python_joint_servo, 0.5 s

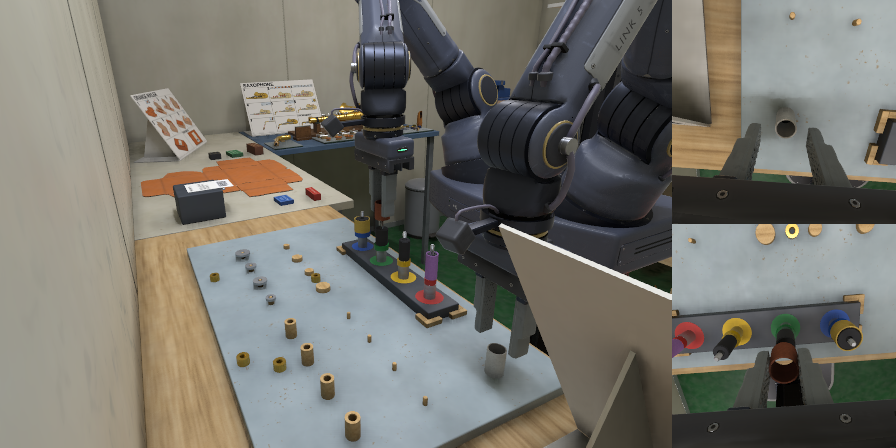R joints -14 43 24 103 -40 56 62, 404 -2 937, 0 0 -100, 1 -100 0, 25. L joints -4 32 -20 111 -16 36 0, 420 290 874, -1 0 -100, 0 -100 0, 42. Torso joints 529. Base. Camera 756 577 1174, -39 -85 -37, -90 43 -3
right.servo_j([-0.249, 0.743, 0.418, 1.803, -0.694, 0.985, 1.082])
right.gripper.move(0.025)
left.servo_j([-0.067, 0.560, -0.349, 1.931, -0.278, 0.621, -0.001])
left.gripper.move(0.042)
torso.move(0.529)
base.move(0.000, 0.000, 0.000)

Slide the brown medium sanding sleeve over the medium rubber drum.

right.servo_j([-0.247, 0.741, 0.418, 1.805, -0.694, 0.984, 1.080])
right.gripper.move(0.021)
left.servo_j([-0.058, 0.566, -0.347, 1.939, -0.272, 0.597, 0.000])
